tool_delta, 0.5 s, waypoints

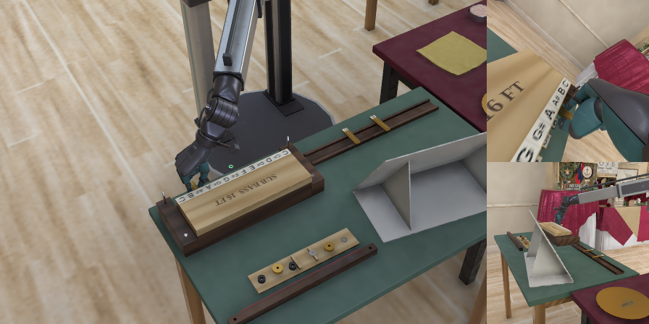R -216 1260 1163, 0 100 0, -87 0 -49, 0, tips 15 34 122, 15 65 123, 7 33 70, -8 28 65, -17 31 56. Base. Camera 1334, -5 71 70, 100 7 0

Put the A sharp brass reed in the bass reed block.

R500500500500500500509t500493500i500504500m500501509r500502507l500500508 B500500500
